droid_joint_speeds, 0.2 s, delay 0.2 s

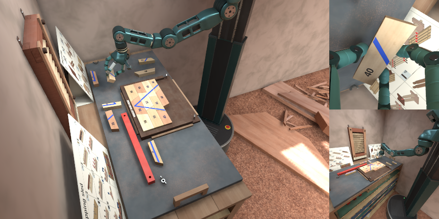R joints 45 60 50 -1 -112 -3, 543 -470 122, 45 -43 -78, 59 -52 62, 47, tips 0 -36 153, 26 15 152, -26 15 152. Torso joints 665. Base. Camera 1260 321 872, -60 -35 -72, -51 86 1

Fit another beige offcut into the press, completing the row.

[-0.05, -0.19, 0.48, -0.32, 0.02, -1.70, 0.78, 0.000, 0.000, 0.000, 0.000, 0.000, 0.000, 0.000, 0.000, 0.000, 0.000, 0.000, 0.000, 0.00]
